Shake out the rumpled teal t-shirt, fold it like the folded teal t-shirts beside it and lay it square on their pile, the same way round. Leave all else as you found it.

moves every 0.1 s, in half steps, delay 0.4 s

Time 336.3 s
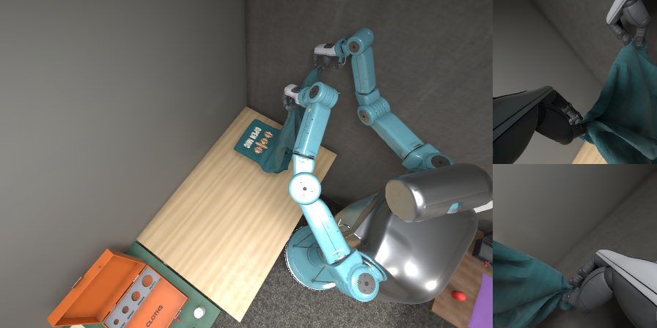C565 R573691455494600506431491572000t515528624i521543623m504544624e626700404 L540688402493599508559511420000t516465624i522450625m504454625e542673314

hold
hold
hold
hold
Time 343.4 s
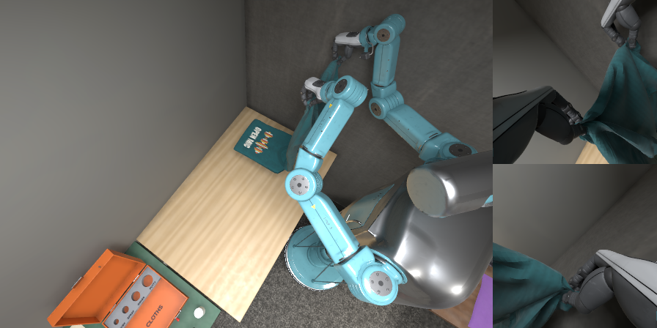C565 R587673446493599508431489572000t515528624i521543623m504544624e633690404 L554671394493599512554514417000t516465624i522450625m504454625e540667314

hold
hold
hold
hold
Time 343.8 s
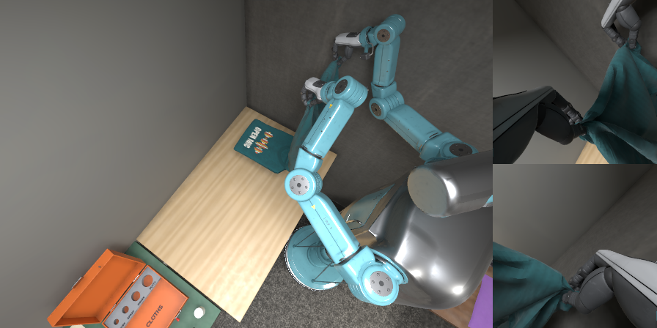C565 R586673446493599508431490572000t515528624i521543623m504544624e633690403 L554671394493599512554514417000t516465624i522450625m504454625e540667314

hold
hold
hold
hold
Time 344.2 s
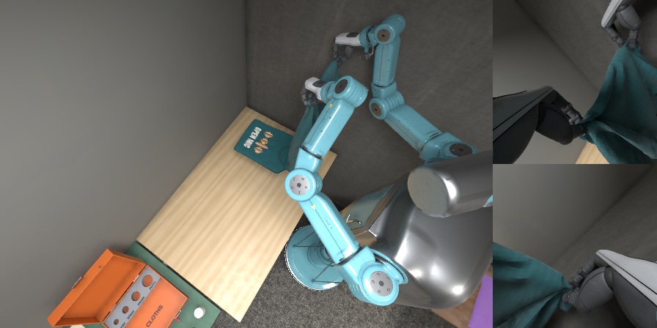C565 R586673446493599508431490572000t515528624i521543623m504544624e633690403 L554671394493599512554514417000t516465624i522450625m504454625e540667314

hold
hold
R490506506 L492506506e492494494
R481514511 L481514511502500502500e486494491
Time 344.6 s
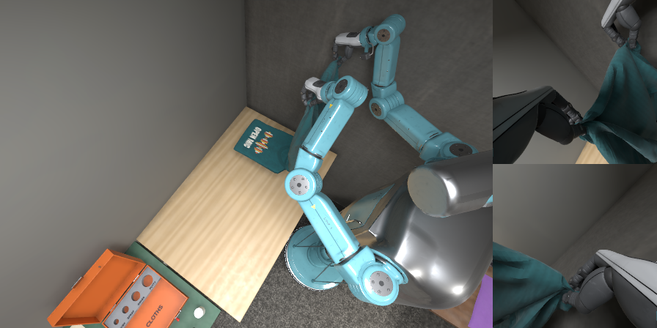C565 R586673446493599508431490572000t515528624i521543623m504544624e633690403 L554671394493599512554514417000t516465624i522450625m504454625e540667314

R477516513 L475516513e484494489
R477514515 L477514513e485488487
R477516515498500500500 L477514513e488486491
R477516513 L479514515e490486492
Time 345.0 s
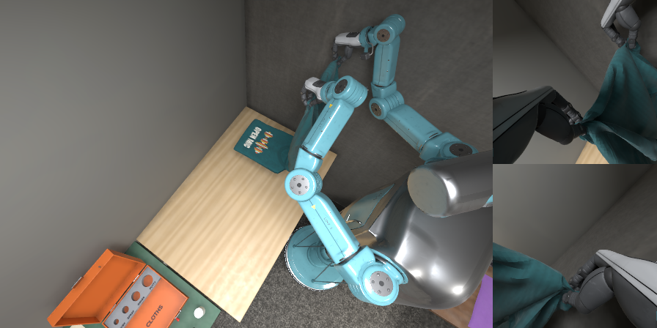C565 R586674447493599508431489572000t515528624i521543623m504544624e633690403 L553672394493599512554514417000t516465624i522450625m504454625e540666314

R477516513 L479516515502500500500e488490489
R477516513 L477518513e488488489
R477514515 L477516513e490488490
R477514515 L475514515502500502500e494488494
